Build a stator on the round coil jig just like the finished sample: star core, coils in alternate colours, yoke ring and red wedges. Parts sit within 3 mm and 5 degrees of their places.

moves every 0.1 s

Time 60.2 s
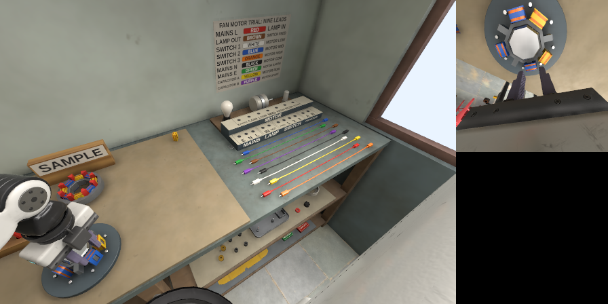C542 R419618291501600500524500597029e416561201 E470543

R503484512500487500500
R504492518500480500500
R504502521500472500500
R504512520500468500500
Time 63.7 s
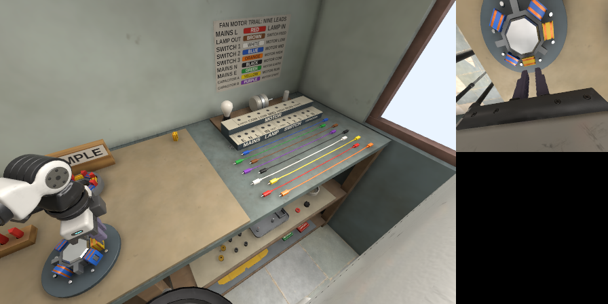C542 R420619303500600500449500586014e412553214 E470543

R505486524500504500500
R506491536500505500500
R509495548500506500500
R510497557501508500500
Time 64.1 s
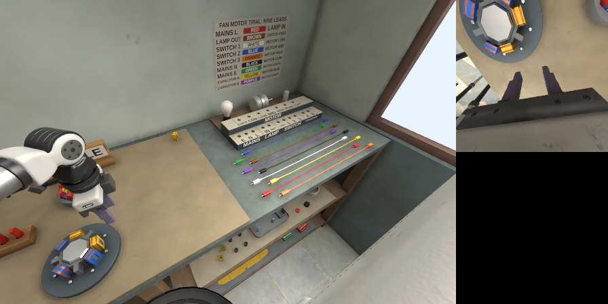C542 R423614318500600500455501590042e409550229 E470543

R511499561501510500500e492505563
R511499563501510501500e497507565
R511499564501511501500
R512500564501511500500
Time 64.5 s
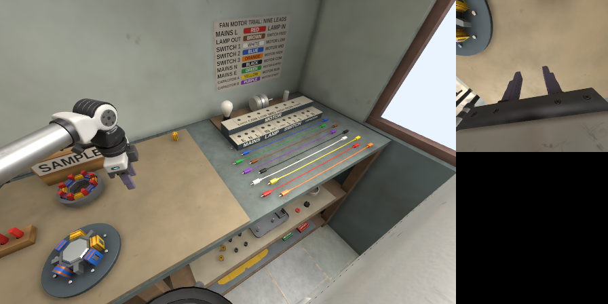C542 R428614344500600500469500595042e407552256 E470543

R512499564501511500500
R511499564501512501500
R511499564501512501500
R511500564501511501500
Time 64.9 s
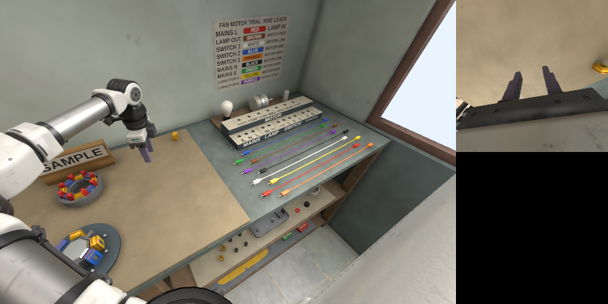C542 R433614371500600499486501599042e414555283 E470543

R511500564501510500500
R510500563501510500500
R509503560501509501500
R509506555502507501500
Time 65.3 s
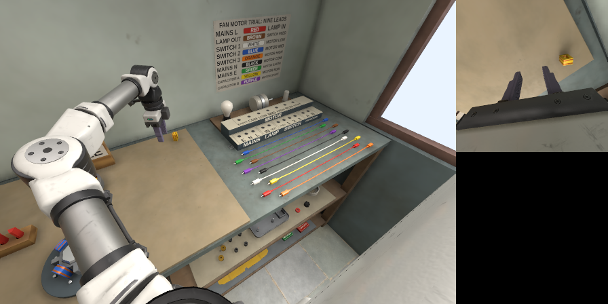C542 R437615398501600499500501600042e431560308 E470543

R507509543502505501500
R504511530501504501500
R501510518
R500508509
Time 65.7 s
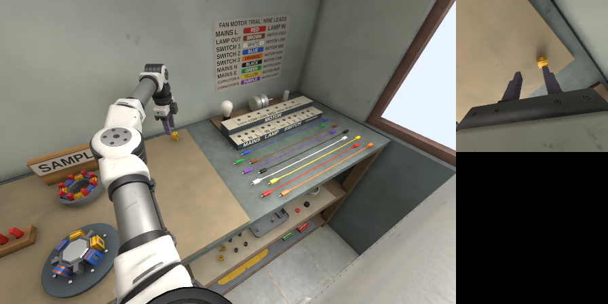C542 R440619411501600499506501600042e447565322 E470543

R498504503
hold
R499501500
hold
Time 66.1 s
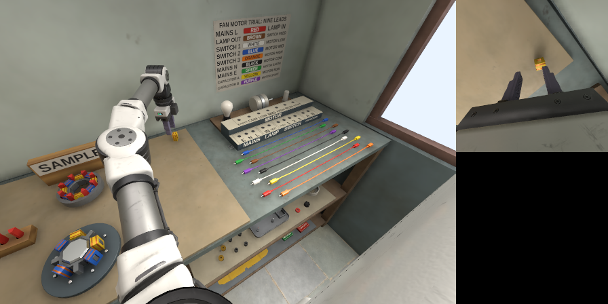C542 R440620412500600500506500600042e448566322 E470543

hold
hold
B501497501
B502490502
B504481504
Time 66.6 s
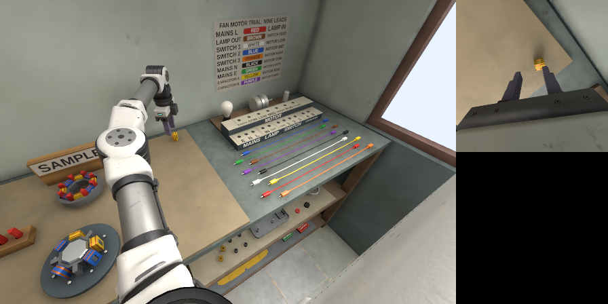C542 R440620412500600500506500600042e448566322 E470543

B506477505
B505480505
B503490502
hold
